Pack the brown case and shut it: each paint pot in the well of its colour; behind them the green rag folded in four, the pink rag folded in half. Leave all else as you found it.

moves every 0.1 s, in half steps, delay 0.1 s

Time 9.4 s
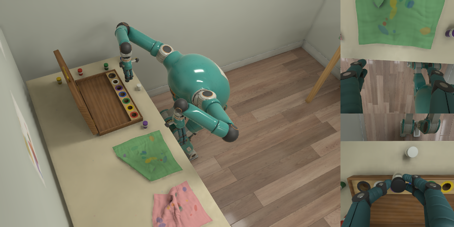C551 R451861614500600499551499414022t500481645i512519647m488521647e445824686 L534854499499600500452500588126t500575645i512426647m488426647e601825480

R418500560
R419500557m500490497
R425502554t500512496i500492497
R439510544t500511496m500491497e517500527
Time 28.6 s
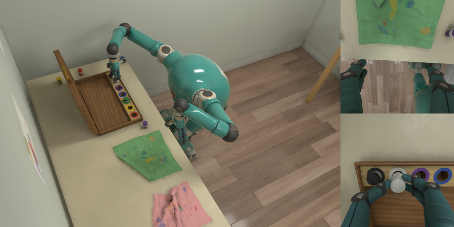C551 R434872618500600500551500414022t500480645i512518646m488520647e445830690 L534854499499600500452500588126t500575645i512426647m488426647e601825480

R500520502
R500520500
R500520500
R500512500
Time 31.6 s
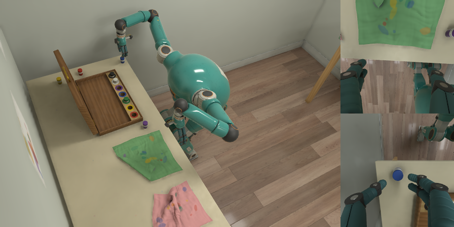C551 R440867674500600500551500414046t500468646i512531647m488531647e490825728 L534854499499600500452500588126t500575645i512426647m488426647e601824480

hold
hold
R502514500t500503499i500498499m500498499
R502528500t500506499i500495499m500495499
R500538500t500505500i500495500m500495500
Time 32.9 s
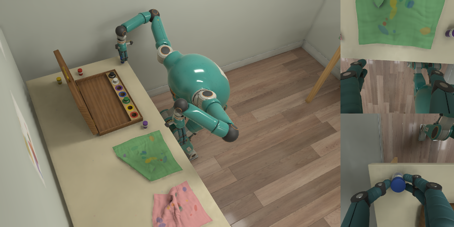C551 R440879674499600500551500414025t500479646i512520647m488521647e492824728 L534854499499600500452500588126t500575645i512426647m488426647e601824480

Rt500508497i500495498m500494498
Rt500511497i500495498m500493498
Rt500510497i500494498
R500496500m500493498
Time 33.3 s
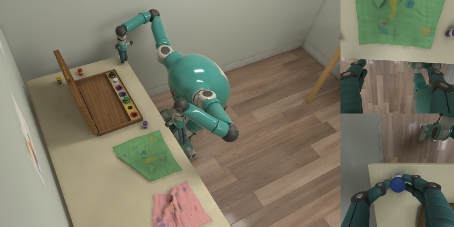C551 R440879674499600500551500414023t500479645i512519647m488520646e492824728 L534854499499600500452500588126t500575645i512426647m488426647e601824480

R500480500
R500462500
R500440498e484506496
R500428492e476506494
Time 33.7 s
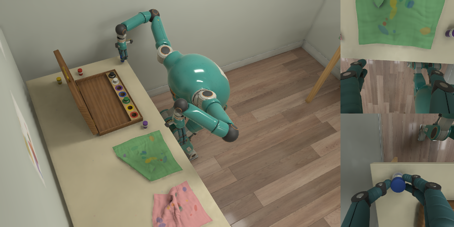C551 R440875674499600500551500414023t500480645i512519646m488521646e492824728 L534854499499600500452500588126t500575645i512426647m488426647e601824480

R501440473e464502486
R505460453t500510497i500493498m500492498
R508480426t500511496i500492497m500491497
R511494404t500513495i500491497m500490497
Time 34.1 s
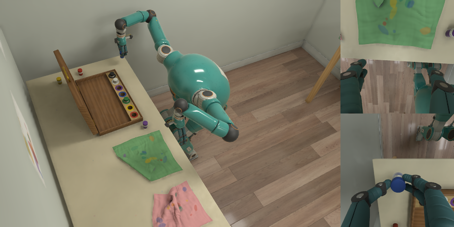C551 R441862669499600500551500414023t500480645i512519646m488521647e485825726 L534854499499600500452500588126t500575645i512426647m488426647e601824480

R511502396t500511496i500492497m500491497
R512502392t500508497i500494498m500493498
R514500391
R512500392
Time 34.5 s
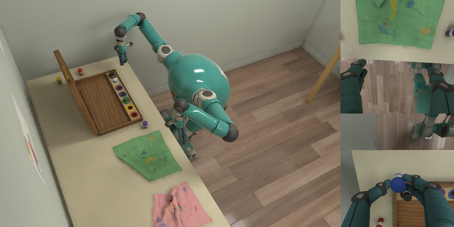C551 R443861647500600500551500414022t500480645i512519646m488520646e466825714 L534854499499600500452500588126t500575645i512426647m488426647e601824480

R512500392t500509497e423502406
R512500392e434498401
R512500392e443498395
R512500392e452498390
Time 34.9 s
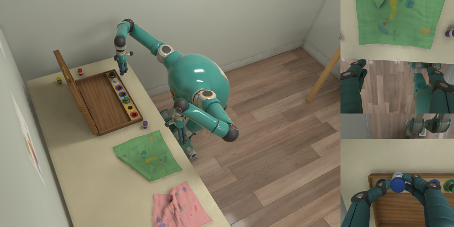C551 R446861623500600500551500414022t500480645i512519646m488520646e448826694 L534854499499600500452500588126t500575645i512426647m488426647e601824480

R512500392
R512502398
R510508415m500492498
R507518438m500493498
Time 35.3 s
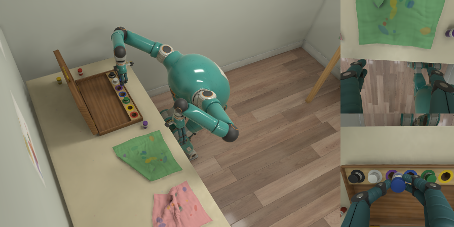C551 R448862597500600501551500414022t500480645i512519646m488520646e438826666 L534854499499600500452500588126t500575645i512426647m488426647e601824480

R506532466
R501542487
R499532496
R500514500
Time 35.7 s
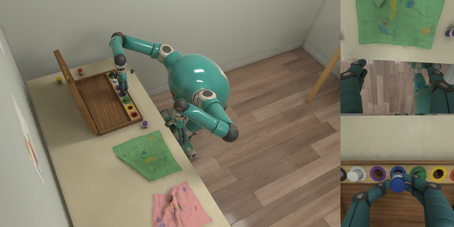C551 R449868590500600500551500414022t500480645i512519646m488520646e437829661 L534854499499600500452500588126t500575645i512426647m488426647e601824480

hold
R500500500
hold
hold
R500506502
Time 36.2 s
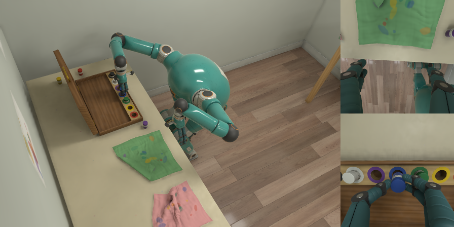C551 R449870590500600500551500414022t500480645i512519646m488520646e437830662 L534854499499600500452500588126t500575645i512426647m488426647e601824480

R501510504
R501516504e500502508
R500518502e500504506
R500520500e499508502
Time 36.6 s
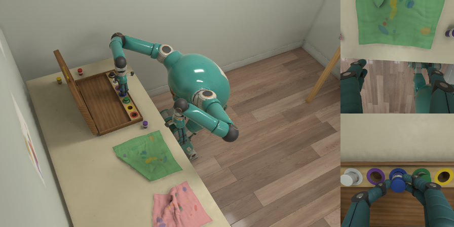C551 R449872591500600500551500414022t500480645i512519646m488520646e437830663 L534854499499600500452500588126t500575645i512426647m488426647e601824480

R500522500e498510500
R500520500e499508502
R500518500e499506502
R500512500
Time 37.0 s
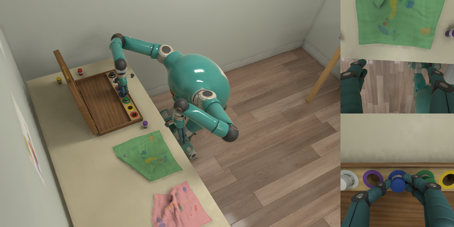C551 R449877591500600500551500414022t500480645i512519646m488520646e437832663 L534854499499600500452500588126t500575645i512426647m488426647e601825480

hold
hold
Rm500492498
Rm500493498
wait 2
L498502500500498500500
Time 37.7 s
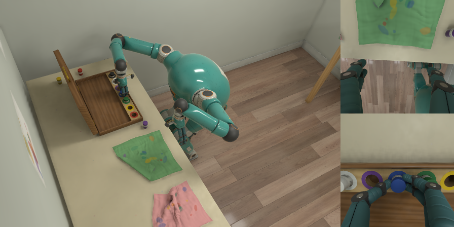C551 R449878591500600500551500414022t500480645i512519646m488520646e437833663 L534854499499600500452500588126t500575645i512426647m488426647e602824480

L498502500500496500500
L498502500502496500500
L498504500502494500500e495508497
L496504501500492500500e493510496
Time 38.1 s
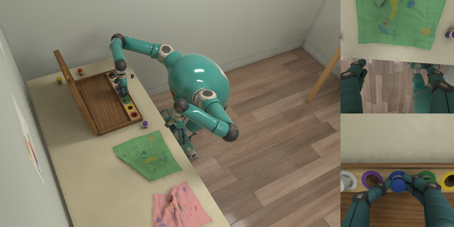C551 R449878591500600500551500414022t500480645i512519646m488520646e437833663 L534855499499600501450499586126t500575645i512426647m488426647e601824480

L497502503500492500500
Rt500510497i500493498m500492498 L497504503502492500500
Rt500509497i500494498 L496506501502492500500
L496506501502490500500
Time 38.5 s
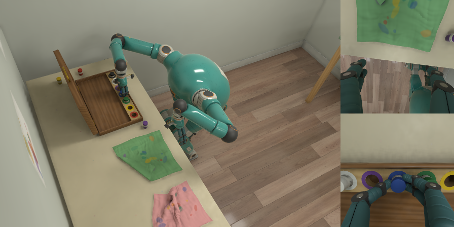C551 R449878591500600500551500414022t500480645i512519646m488520646e437833663 L533856500500600501444499583126t500575645i512426647m488426647e600825480

L494504501501488498500e492506494
L494504501500488498500
L492504502500486500500
L492506502500486498500
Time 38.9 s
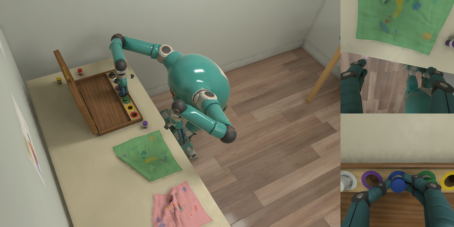C551 R449878591500600500551500414022t500480645i512519646m488520646e437833663 L532857500500600502436499577126t500575645i512426647m488426647e599826479

L492504502500484498500
L492504502500484498500
L494504500500484498500
L494502500500482498500
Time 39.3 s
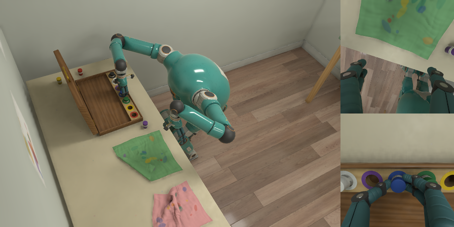C551 R449878591500600500551500414022t500480645i512519646m488520646e437833663 L530858500502600502427500569126t500575645i512426647m488426647e596826479

L492502500500480498500
L492500500498480499500
L493500498498480499500
L495498495498478499500
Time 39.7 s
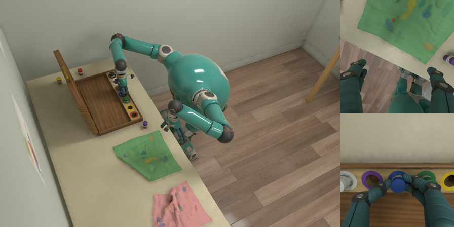C551 R449878591500600500551500414022t500480645i512519646m488520646e437833663 L529858500503600501419502558126t500575645i512426647m488426647e595825479

L495498495496478499500
L495498495495478497500e490496500
L497496495495476497500e492496500
L496494493496474499500e494496501
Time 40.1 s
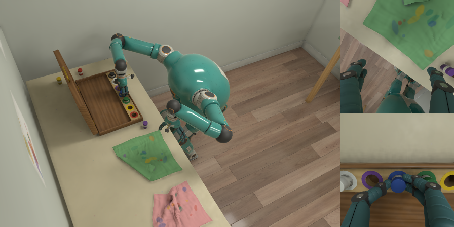C551 R449877591500600500551500414022t500480645i512519646m488520646e437833663 L527857499504600499410504544126t500575645i512426647m488426647e593825478

L498494492496474501500e497498503
L498494492498476500500e499498502
L500492490498474500500e499496502
Rt500511496i500493498m500491497 L501492489496474501500e500496502
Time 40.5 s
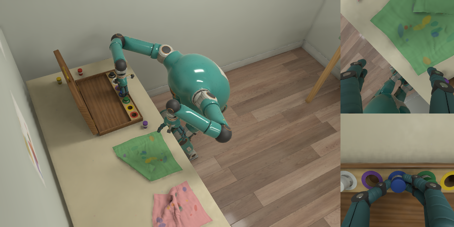C551 R449878591500600500551500414022t500480645i512519646m488520646e437833663 L527856497504600497403505523126t500575645i512426647m488426647e592824478

L503494489496474501500e500498502
Rt500508498i500494499m500492498 L503494489498474500500e500500502
L503492489498474500500e502502501
Rt500509497i500494498 L503492489498474500500e502502501
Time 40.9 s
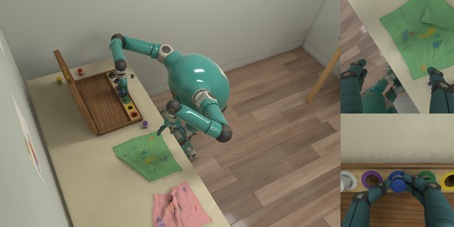C551 R449878591500600500551500414022t500480645i512519647m488520646e437833663 L528854495505600496400505505126t500575645i512426647m488426647e592824479

Rt500511496i500493497m500491497 L506492490499476502500e504502499
Rt500512496i500492497m500490497 L506492490499476502500e508504500
Rt500510496i500493498m500491497 L508494490500476502500e506504500
Rt500508497i500495499m500492498 L506494490500478502500e506506499
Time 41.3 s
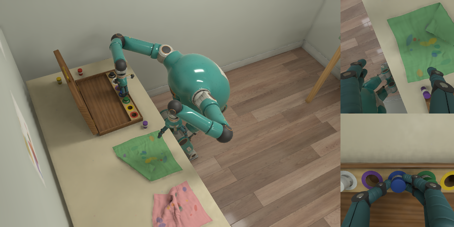C551 R449878591500600500551500414022t500480645i512518646m488520646e437833663 L529853492504600496401503486126t500575645i512426647m488426647e593824479

L506494490500480502500e506506499
Rt500509497i500494498 L506496490500480502500e505506497
Rt500510496i500493497m500491497 L506496492500480502500e505508497
L507496494500482502500e503510497
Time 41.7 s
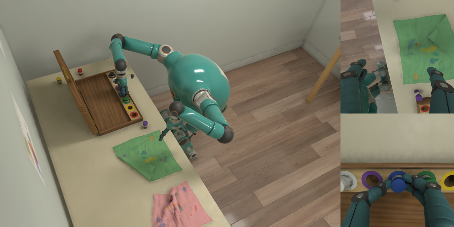C551 R449878591500600500551500414022t500480645i512519646m488520647e437833663 L530851490502600497405501469126t500575645i512426647m488426647e595826478

Ri500493498 L505496495502484501500e506508499
Rt500510497 L505498495502486501500e506506500
L505500495502488501500e509504502
L505498495500490502500e507502502
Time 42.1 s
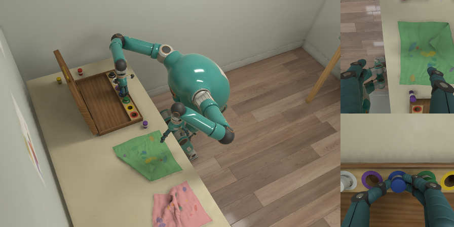C551 R449878591500600500551500414022t500480645i512518646m488520646e437833663 L531851489501600499409501459126t500575645i512426647m488426647e596827478

L503498497500492502500e504502501
L501498498500494502500e504502501
L501500498502494500500e502500501
Rt500512496i500492498m500490497 Le536432538
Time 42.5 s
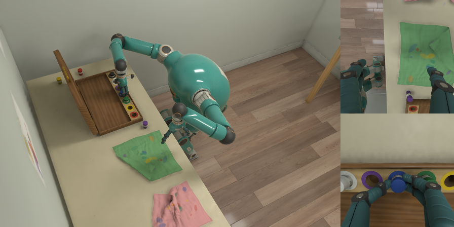C551 R449878591500600500551500414022t500480645i512518646m488520646e437833663 L532850488500600500411500454126t500575645i512426647m488426647e597828478

L500500500500498500500e536432538
Le536432538
Le536434538
Le536434538
Le536434538
Le536434538
Le536434538
L503500497e504502501
L505498497e544428543
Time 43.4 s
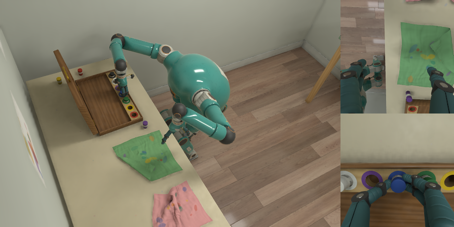C551 R449878591500600500551500414022t500480645i512518647m488520646e437833663 L532850488500600500412501453126t500575645i512426647m488426647e598827478

Le505498503
L502498500e540426544
Le537428542
Le537430542
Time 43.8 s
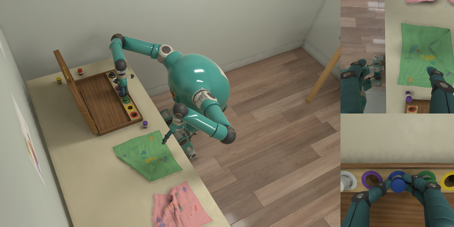C551 R449878591500600500551500414022t500480645i512518647m488520646e437833663 L533850488500600500412500453126t500575645i512426647m488426647e598827479

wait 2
Rt500509497i500493498m500492498
R500500500t500504499i500497499m500497499
R500498500t500499500i500501500m500501500
R500494500t500498500i500502500m500502500
R500480498t500497500i500503500m500503500
R500462498t500500499i500500499m500500499
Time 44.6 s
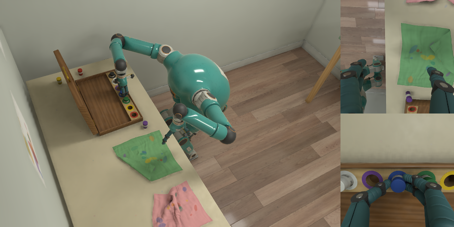C551 R449877591500600500551500414026t500478645i512520647m488522647e437832663 L533850488500600500412500453126t500575645i512426647m488426647e598827479

R504444493500498500500t500497500i500505500m500503500
R514436480500496500500t500491500i500510500m500508500
R527450460500492500500e506468451
R543472440500488500500e511460435
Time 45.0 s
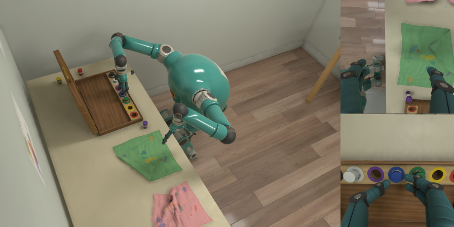C551 R450866589500600500553500415033t500475645i512525646m488525646e437828660 L533850488500600500412500453126t500575645i512426647m488426647e598827479

R553488423500486500500e515466418
R559496413500484500500e517482403
R562500410500482500500e521490402
R562498410498482500500
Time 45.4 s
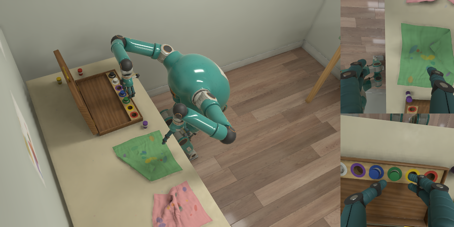C551 R463862570500600501563500422045t500469645i512531647m488531646e441821637 L533850488500600500412500453126t500575645i512426647m488426647e598827479

R562500410498482500500
R564500410500482500500
R564500410500482500500
R560498411498482500500e557492414
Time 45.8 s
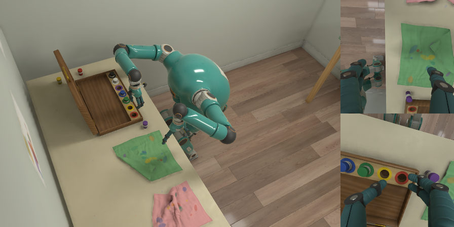C551 R477862550500600501573501431045t500469645i512531647m488531646e450821615 L533850488500600500412500453126t500575645i512426647m488426647e598827479

R556500418498484500500e558492426
R549504430498486500500
R533520452498490500500
R520530472
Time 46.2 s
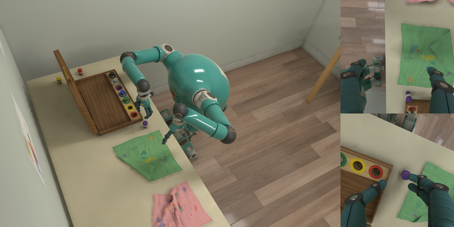C551 R488863534500600501580500440045t500469645i512531647m488531646e461821601 L533850488500600500412500453126t500575645i512426647m488426647e599827479

R507526488
R501512496
R500504500
hold
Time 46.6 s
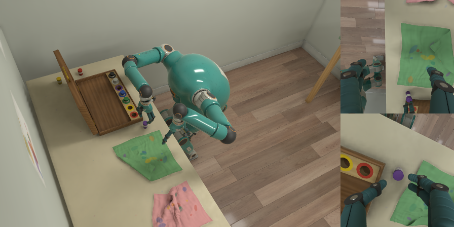C551 R489867531500600500581500441045t500469645i512531647m488531646e462822599 L533850488500600500412500453126t500575645i512426647m488426647e599827479

hold
hold
R500514500t500501500i500499500m500499500
R502528500t500505499i500496499m500496499
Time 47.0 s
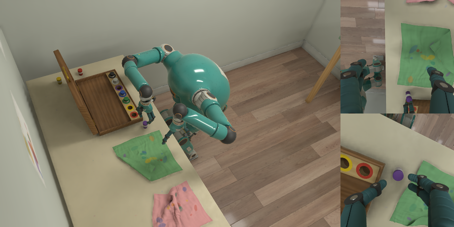C551 R489867531500600500581500441045t500469645i512531647m488531646e461823599 L533850488500600500412500453126t500575645i512426647m488426647e599827479

R502538500t500504500i500495500m500495500
R502542501500498500500t500504500
R502540501t500503501i500496501m500496501
R500532500t500504500i500496500m500496500e496510501
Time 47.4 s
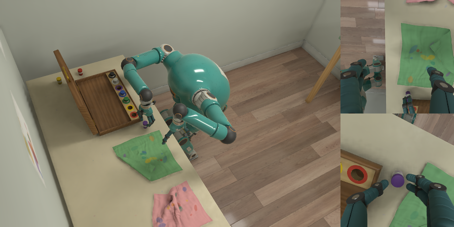C551 R490877531500600500581500441035t500473645i512526647m488526647e460828599 L533850488500600500412500453126t500575645i512426647m488426647e599827479

R500518500t500504500i500495500m500495500
Rt500505500i500495500m500495500
Ri500495500m500495500
Rt500504500i500495500m500495500
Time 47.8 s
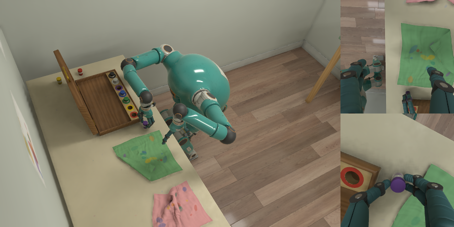C551 R490879531500600500581500441026t500478645i512521647m488521647e459828599 L533850488500600500412500453126t500575645i512426647m488426647e598827479

Rt500499500i500495500m500500499
Rt500503499i500498499m500498499
Rt500508497i500495498m500494498
Rt500513496i500493497m500491498
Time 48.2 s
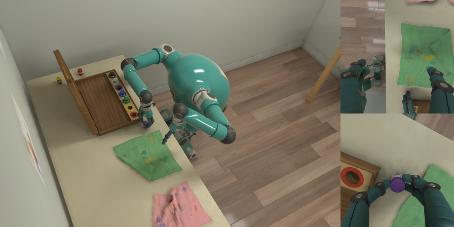C551 R490879531500600500581500441025t500478645i512519647m488520646e459828599 L533850488500600500412500453126t500575645i512426647m488426647e598827479

R500496500t500510497i500494498m500493498
R500480500
R500460500m500493498
R499438502i500493498m500492498
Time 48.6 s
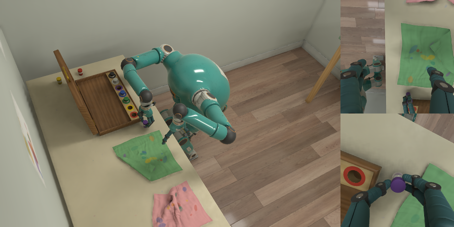C551 R490876531500600500581500441023t500480645i512519646m488520646e460827599 L533850488500600500412500453126t500575645i512426647m488426647e598827479

R495426505
R483440523
R471462542t500510497
R456482565e455486559
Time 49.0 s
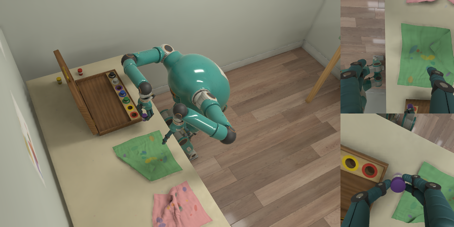C551 R488863535500600500581500441023t500480645i512519646m488520647e460821601 L533850488500600500412500453126t500575645i512426647m488426647e598827479

R444494582i500492497m500491497
R438500590
R438502592t500512496i500491497m500490497
R438500592
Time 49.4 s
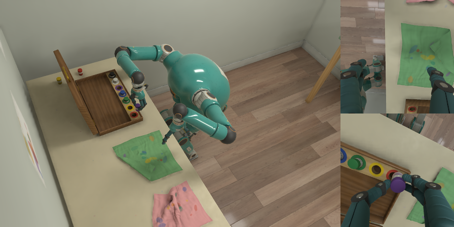C551 R476861553500600499581500441022t500479645i512518646m488519646e449821617 L533850488500600500412500453126t500575645i512426647m488426647e599827479

R437500594e463506598
R437500594502500500500e472498602
R436500592e483486607
R438498592e491490605
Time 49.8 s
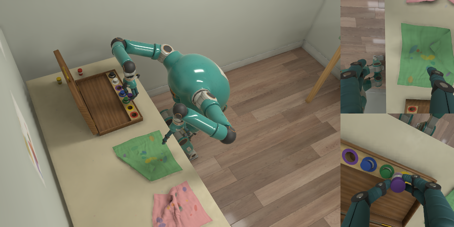C551 R462861573500600499581500441022t500480645i512518646m488519646e440822640 L533850488500600500412500453126t500575645i512426647m488426647e599827479

R438498590e494506600
R438500590502500500500e499512597
R439502587e506510591
R451508574
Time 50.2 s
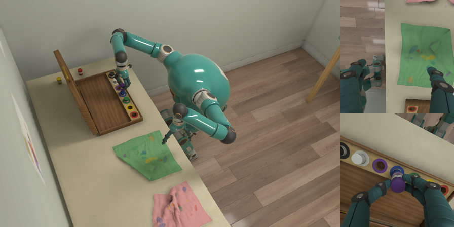C551 R449862593500600500581500441022t500480645i512518646m488519646e439822663 L533850488500600500412500453126t500575645i512426647m488426647e599827479

R464516554
R479530530
R491540513
R497532503
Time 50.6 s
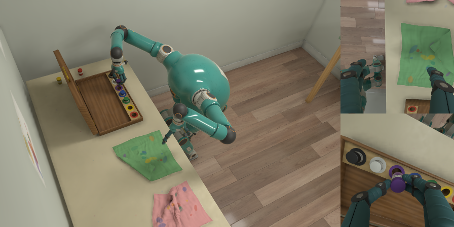C551 R442866603500600500581500441022t500480645i512518646m488519646e441825676 L533850488500600500412500453126t500575645i512426647m488426647e598827479

R500516500
hold
hold
hold
R500504502
